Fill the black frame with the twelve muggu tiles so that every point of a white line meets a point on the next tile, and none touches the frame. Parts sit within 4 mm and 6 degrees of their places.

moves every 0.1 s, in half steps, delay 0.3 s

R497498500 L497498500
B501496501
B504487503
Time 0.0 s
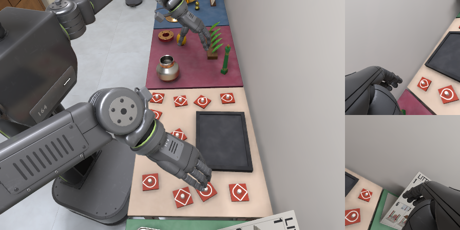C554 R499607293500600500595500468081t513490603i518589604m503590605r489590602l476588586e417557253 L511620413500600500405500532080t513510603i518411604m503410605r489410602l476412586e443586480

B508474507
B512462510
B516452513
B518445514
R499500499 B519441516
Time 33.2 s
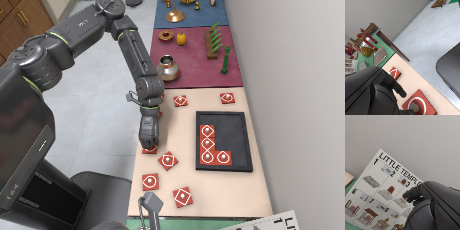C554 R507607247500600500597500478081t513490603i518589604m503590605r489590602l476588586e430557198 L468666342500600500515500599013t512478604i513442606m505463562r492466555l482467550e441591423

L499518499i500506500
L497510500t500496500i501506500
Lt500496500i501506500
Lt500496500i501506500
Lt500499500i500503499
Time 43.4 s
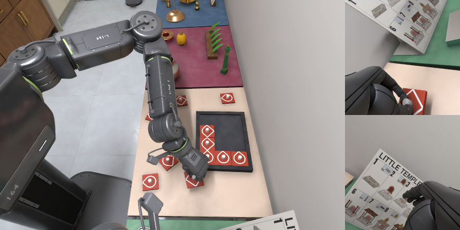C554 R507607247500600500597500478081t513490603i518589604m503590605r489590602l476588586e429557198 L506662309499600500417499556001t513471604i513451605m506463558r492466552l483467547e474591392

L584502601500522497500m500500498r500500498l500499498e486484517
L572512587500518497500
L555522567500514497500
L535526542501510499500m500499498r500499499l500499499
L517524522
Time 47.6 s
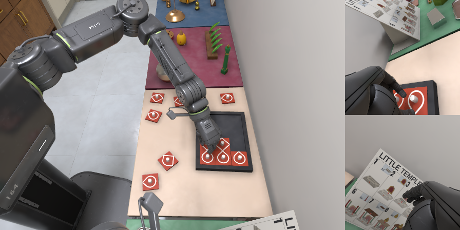C554 R507607247500600500597500478081t513490603i518589604m503590605r489590602l476588586e429557198 L514661331502600500450501586012t513478604i513443605m505464561r492466552l482466548e464586407

L375502440500542503500
L379504441500540503500e525506471
L393512449500534503500e529506464
L414522459500526503500
L444526474499518501500
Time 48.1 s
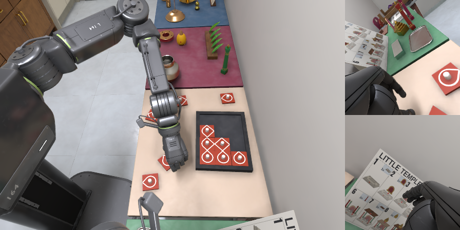C554 R507607247500600500597500478081t513490603i518589604m503590605r489590602l476588586e429557198 L487660318501600500479500598013t513478604i512442605m505464562r492466556l482467550e464586406

L469524486
L486514495500504500500
L493506499
hold
L497500500
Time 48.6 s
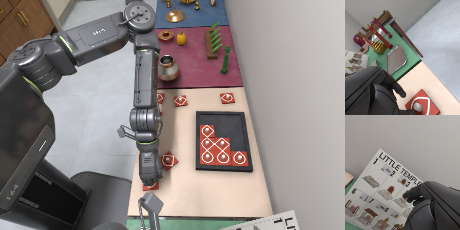C554 R507607247500600500597500478081t513490603i518589604m503590605r489590602l476588586e429557198 L471665310500600500497500600013t513478604i512442605m505464562r492466556l482467550e469589400

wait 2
L499506501
L499512501
L499522501
L499526501t500497500i500503500
L500524500t500495500i500505500
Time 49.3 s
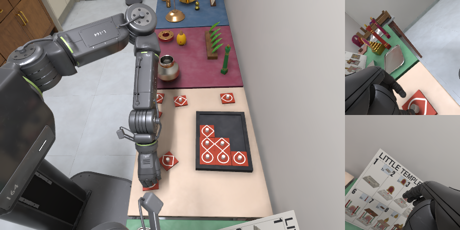C554 R507607247500600500597500478081t513490603i518589604m503590605r489590602l476588586e429557198 L470666309500600500498500600013t513478604i512442605m505464562r492466556l482467550e469590400

L499520499
Lt500496500i501505500
Lt500496500i501505500
Lt500496500i501505500
L499498501t500499500i500505500
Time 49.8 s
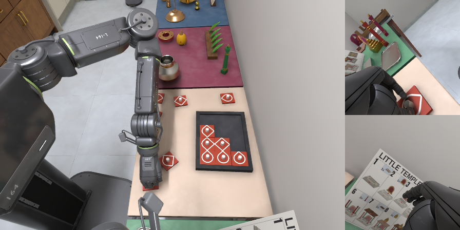C554 R507607247500600500597500478081t513490603i518589604m503590605r489590602l476588586e429557198 L470671310500600500498500600007t513475604i513446605m505464562r492466556l482467550e470593399

L499492501t500497499i500503499
L500484503t501493497i501507497m500500498r500500498l500500499
L507470510500494500500t501490497i501508497m500500497l500500498
L517460522500486500500r500500497
L537454542500470500500i501508497m500500497l501500498
